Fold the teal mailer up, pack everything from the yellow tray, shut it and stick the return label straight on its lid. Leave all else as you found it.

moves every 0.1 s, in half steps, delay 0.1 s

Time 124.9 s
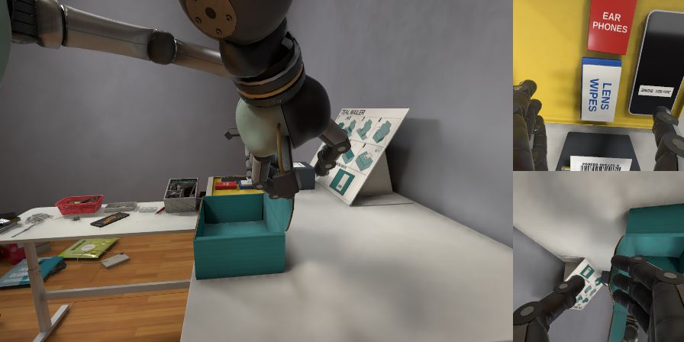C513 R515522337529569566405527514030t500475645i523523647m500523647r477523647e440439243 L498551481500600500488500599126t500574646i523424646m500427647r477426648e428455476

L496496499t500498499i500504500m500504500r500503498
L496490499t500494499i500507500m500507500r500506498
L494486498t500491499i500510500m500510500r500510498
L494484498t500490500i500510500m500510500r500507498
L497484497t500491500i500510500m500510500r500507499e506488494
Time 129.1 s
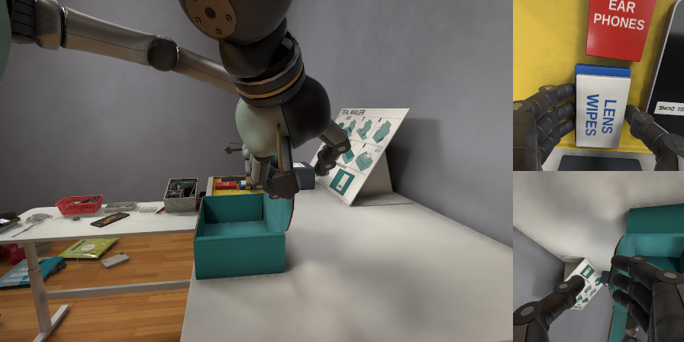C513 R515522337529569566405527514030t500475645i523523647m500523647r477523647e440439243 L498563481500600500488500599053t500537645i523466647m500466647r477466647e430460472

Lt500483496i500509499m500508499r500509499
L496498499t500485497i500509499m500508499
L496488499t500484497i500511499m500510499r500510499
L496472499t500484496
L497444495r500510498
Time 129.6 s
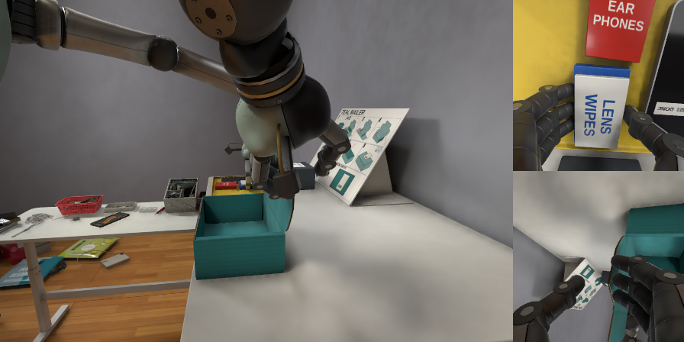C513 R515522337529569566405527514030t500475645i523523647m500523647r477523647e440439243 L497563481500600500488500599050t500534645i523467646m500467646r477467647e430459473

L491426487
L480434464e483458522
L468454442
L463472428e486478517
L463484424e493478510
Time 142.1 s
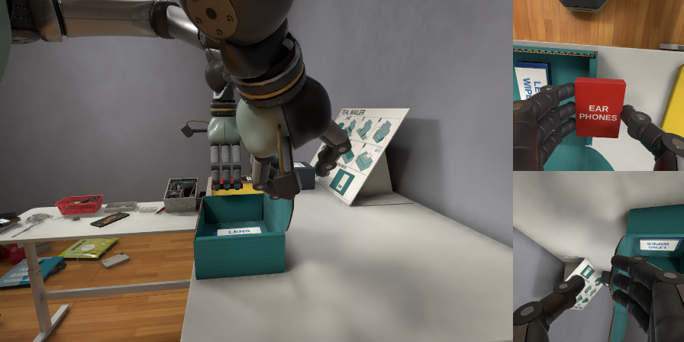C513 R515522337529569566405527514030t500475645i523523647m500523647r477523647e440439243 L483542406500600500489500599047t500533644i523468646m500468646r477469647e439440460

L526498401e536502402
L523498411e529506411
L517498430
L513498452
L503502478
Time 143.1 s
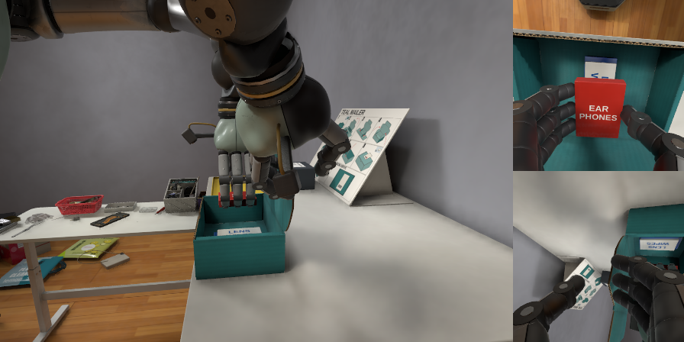C513 R515522337529569566405527514030t500475645i523523647m500523647r477523647e441438243 L490542380500600499489500599047t500533644i523468646m500468646r477469647e448442434

L498566501
L498558501
L496548501501498498500
L497534503t500488498i500506499m500507499r500507499
L497518503t500496500i500502500m500502500r500502500
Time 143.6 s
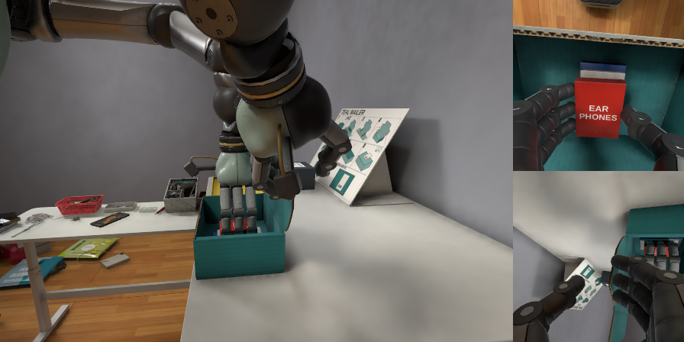C513 R515522337529569566405527514030t500475645i523523647m500523647r477523647e441438243 L490558380500600500488500599047t500533644i523468646m500468646r477469647e449452431

L498504501t500501500i500499500m500499500r500499500
hold
Li500499500m500499500r500499500
Lt500501500i500499500m500499500r500499500
Lt500503500i500497500m500497500r500497500
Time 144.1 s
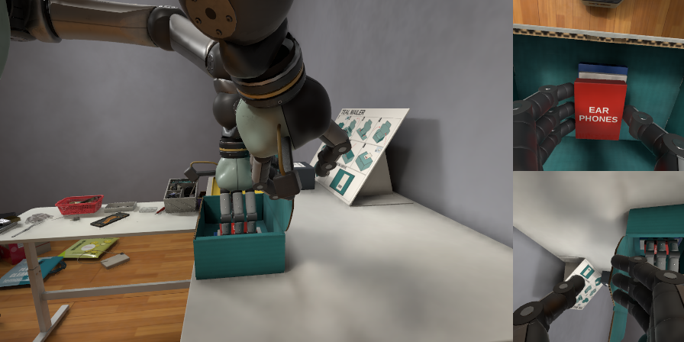C513 R515522337529569566405527514030t500475645i523523647m500523647r477523647e441438243 L490560380500600500488500599050t500535645i523466646m500467647r477467647e448453431

Lt500506500i500495500m500495500r500494500
hold
Lt500503500
L498496501i500499500
L498480501
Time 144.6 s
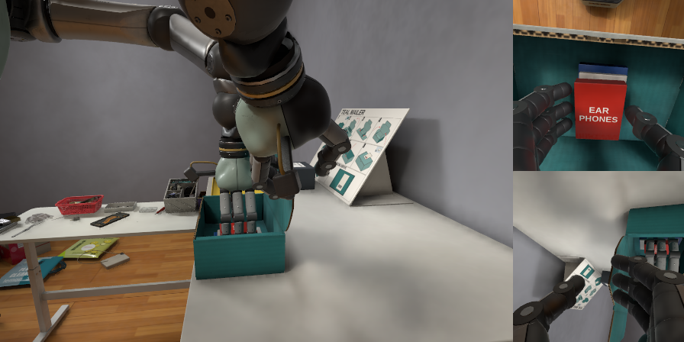C513 R515522337529569566405527514030t500475645i523523647m500523647r477523647e441438243 L490560380500600500488500599060t500540645i523462646m500462647r477462647e448453431

L497458503t500502500i500499500m500498500r500498500
L493432515t500505500i500495500m500495500r500495500e500456521
L488420532t500509500i500492500m500491500r500492500e493446536
L479438561t500511500i500489500m500490500r500490500
L472468590t500508500i500492500m500492500
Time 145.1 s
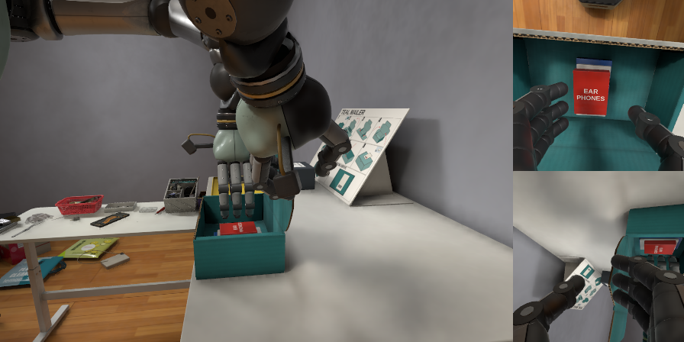C513 R515522337529569566405527514030t500475645i523523647m500523647r477523647e441438243 L489547382501600500488500599068t500543645i523458646m500458647r477458647e448445437

L468490605
L468494605
L468498605e461490578
L468498605
L470496606
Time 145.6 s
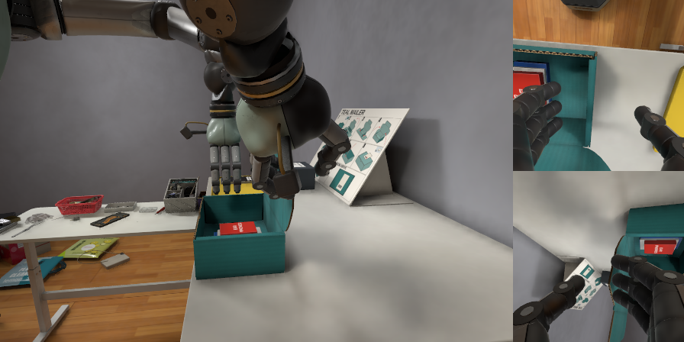C513 R515522337529569566405527514030t500475645i523523647m500523647r477523647e441438243 L481543412500600500488500599083t500551645i523450646m500450647r477450647e438440461

L472498606
L482498607
L492498608e457492545
L502498609
L511498606
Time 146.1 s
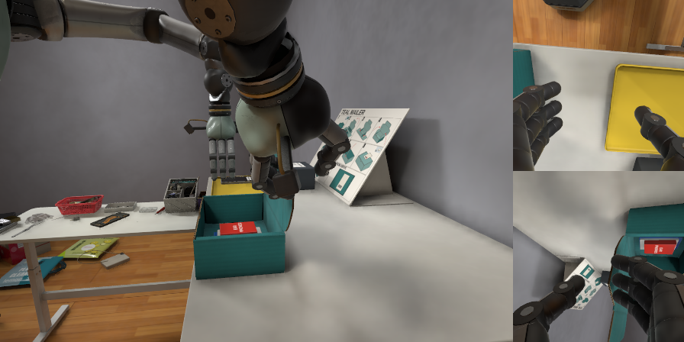C513 R515522337529569566405527514030t500475645i523523647m500523647r477523647e441438243 L477542441500600500488500599083t500551645i523450646m500450647r477450647e424439480

L516498605
L515500607
L515500607
L516500605e494500505
L516500605e500498500
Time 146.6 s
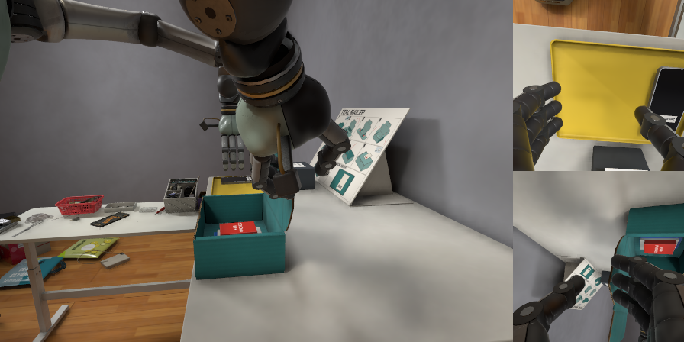C513 R515522337529569566405527514030t500475645i523523647m500523647r477523647e441438243 L482543469500600499488501599083t500551645i523450646m500450647r477450647e416439487

L516498605
L514500598
L514504590
L508514561e521526486
L504520535e517530486
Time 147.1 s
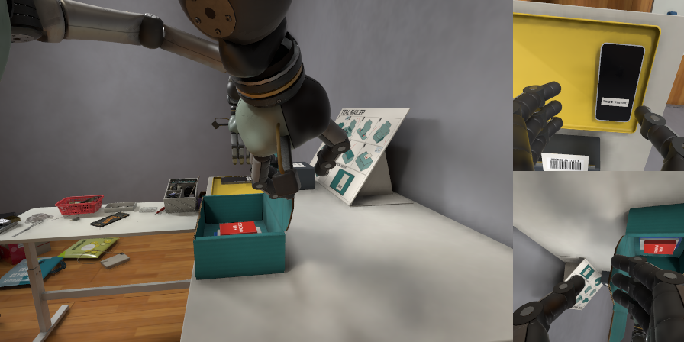C513 R515522337529569566405527514030t500475645i523523647m500523647r477523647e441438243 L486543494500600499488501599083t500551645i523450646m500450647r477450647e417441486

L500516515
hold
hold
hold
hold
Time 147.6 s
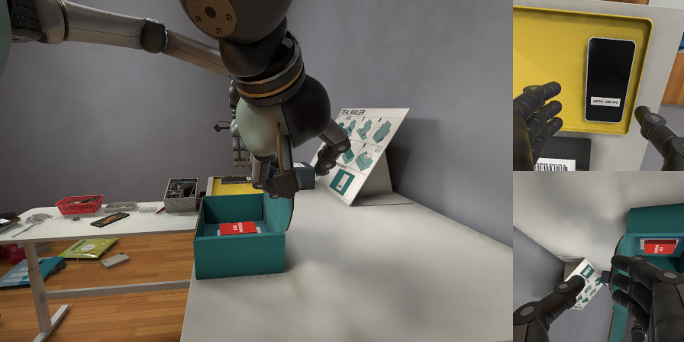C513 R515522337529569566405527514030t500475645i523523647m500523647r477523647e441438243 L487547499500600500488500599083t500551645i523450646m500450647r477450647e419444485

hold
L497498497
L497498495
hold
L497498497
hold
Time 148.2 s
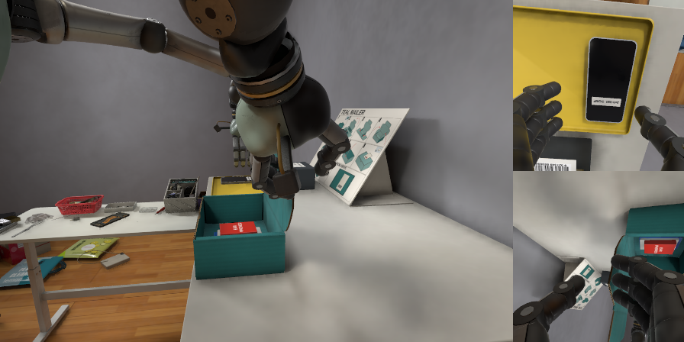C513 R515522337529569566405527514030t500475645i523523647m500523647r477523647e441438243 L487547498500600500488500599083t500551645i523450646m500450647r477450647e419444485

hold
L494536506t500501500
L490570514500502500500
L491572510
L495550503
L499528491
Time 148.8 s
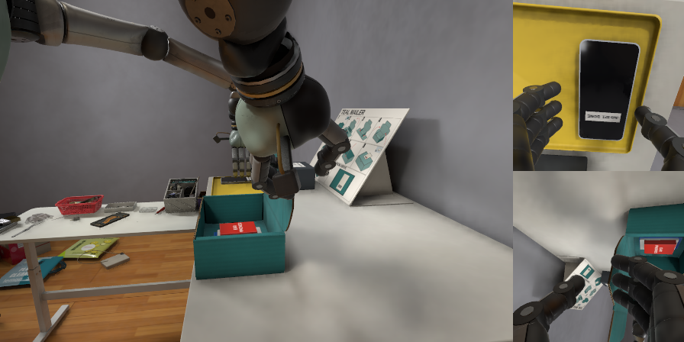C513 R515522337529569566405527514030t500475645i523523647m500523647r477523647e441438243 L486558500500600500489500599083t500551645i523450646m500450647r477450647e420451484

L499510483
L499502483
L497502489
L498498499
L497498510
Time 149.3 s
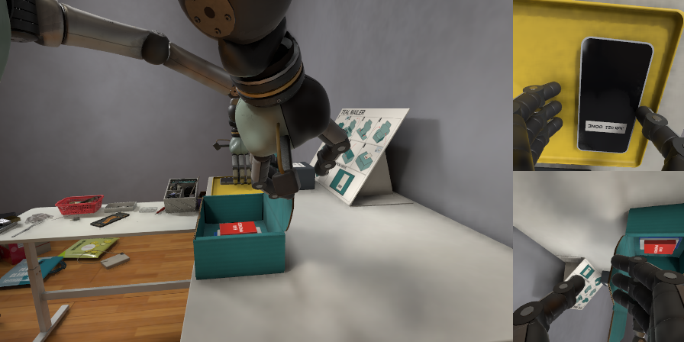C513 R515522337529569566405527514030t500475645i523523647m500523647r477523647e441438243 L486562497500600500489500599084t500552645i523450646m500450647r477450647e421453483

L496504511
L496512505t500497500i500502500m500502500r500501500
L496508501t500494500i500506500m500505500r500505500
Lt500491500i500509500m500509500r500508500
Lt500498500i500501500m500505500r500505500
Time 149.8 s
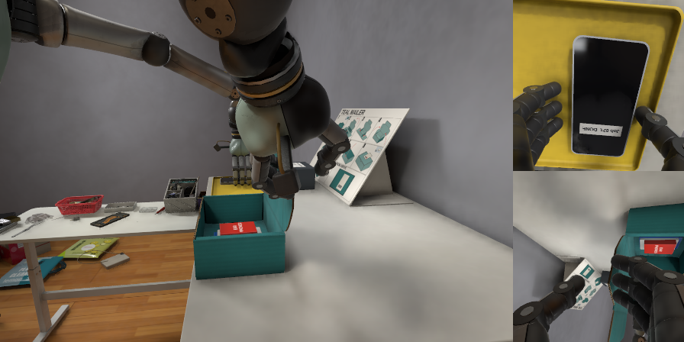C513 R515522337529569566405527514030t500475645i523523647m500523647r477523647e441438243 L486564499500600499489501599083t500551645i523451646m500451647r477451647e421455483

L498502501t500498500i500501500m500501500r500501500
Lt500491500i500505500m500504500r500504500
Lt500483499i500509500m500508500r500508500
Lt500483499i500510500m500509500r500509500
L498500499t500483497i500511499m500511499r500511499
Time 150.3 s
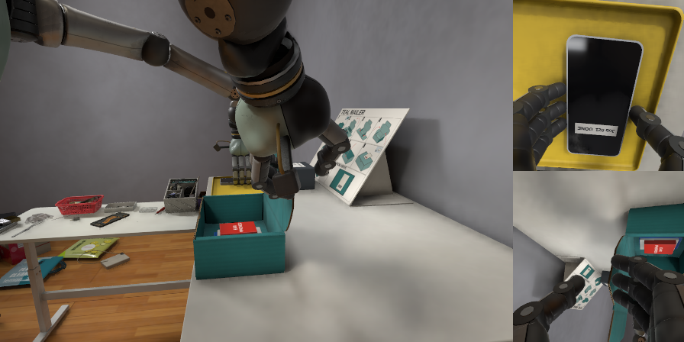C513 R515522337529569566405527514030t500475645i523523647m500523647r477523647e441438243 L486564499500600499489501599069t500543645i523457646m500457646r477456647e421455482

L498490499i500511499m500511499r500512499
L496474499m500511499
L495440488r500511499
L492416470500498500500r500510499
L489426440500486500500e485454514
